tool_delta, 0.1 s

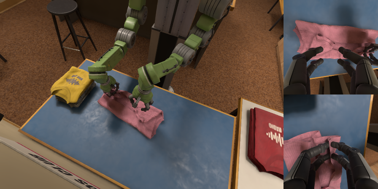R -135 758 501, 16 95 25, 52 -30 80, 0, tips 18 -8 145, 18 7 144, -18 7 144, -18 -8 144. L 30 661 355, -9 99 5, -86 -10 50, 39, tips 19 28 147, 18 -28 146, -18 -28 147, -18 27 147. Base. Camera 1615, 5 85 53, 100 -6 0

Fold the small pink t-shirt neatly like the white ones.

R509499501502500500500t500522488i500470481m500469480r500531480 L500500500500500500501t500500499i500500500m500500500r500500500 B500500500
